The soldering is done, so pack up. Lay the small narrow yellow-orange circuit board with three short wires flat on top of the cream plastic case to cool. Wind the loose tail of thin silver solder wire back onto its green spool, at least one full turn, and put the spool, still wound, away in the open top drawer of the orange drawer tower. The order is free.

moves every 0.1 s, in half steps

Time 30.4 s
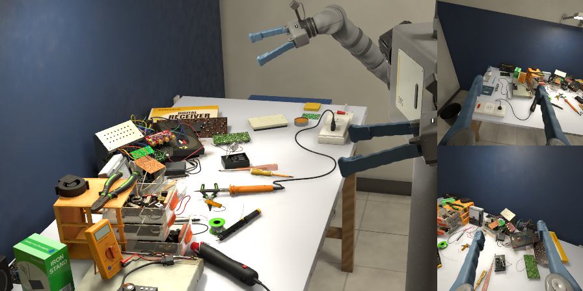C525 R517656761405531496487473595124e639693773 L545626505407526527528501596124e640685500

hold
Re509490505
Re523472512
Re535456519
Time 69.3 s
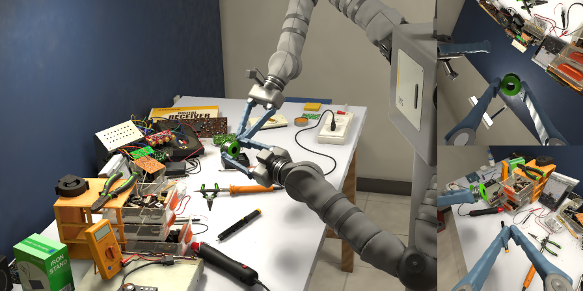C525 R502697679445565447430500572000e570601767 L495688644435503576434547442044e590709532

R505490559498506501500 L432500495510478414500
R503494536 L420502492508470411500
L413502491509464408500
L406504490508456409500
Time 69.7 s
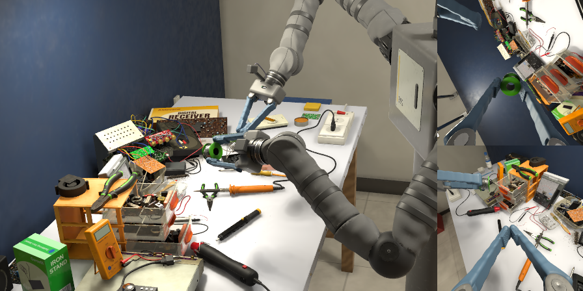C525 R502696684444564448432500573000e577601771 L482688643433531567473574438044e577706541

L404504490508450411500e376414566
L404506490506444416500e371382555
L404504490505440419500e374352546
L403504489501436425500e382334549
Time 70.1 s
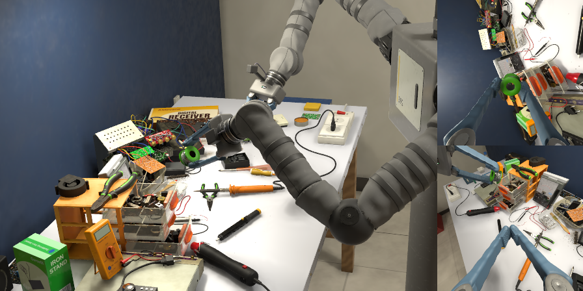C525 R502696685444564448432500573000e577601771 L466689642437560549528577442044e557690551

L402504487499434430500e395326560
R501500502 L401506485498432437500e412328577
L403512484497432444500e430338597
L410526485497434453500e448362615
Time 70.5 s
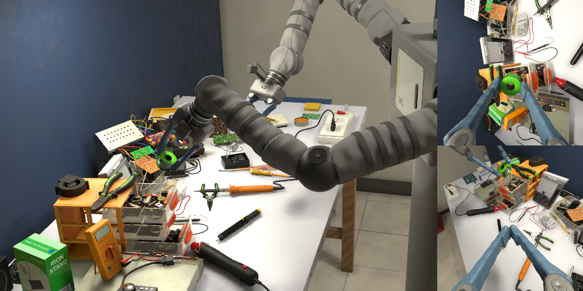C525 R503696685444564448432500573000e577600771 L451691640448581528570559460044e542664562

L422542487494438461500e467388631
L442556489492442468500e483420633
L461564491493450475500e494450630
L477564493495466485500
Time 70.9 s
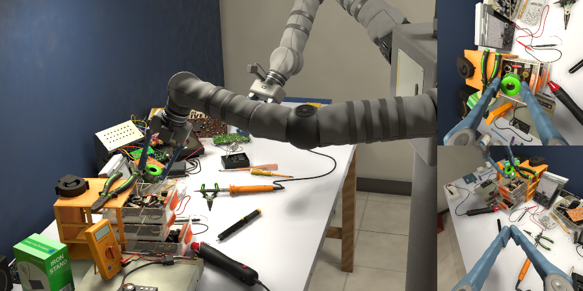C525 R503696685444564448432500573000e577601771 L442700638459590510589543483044e538648583

L489562496497482493500
L495556498
L500550500
L500540500
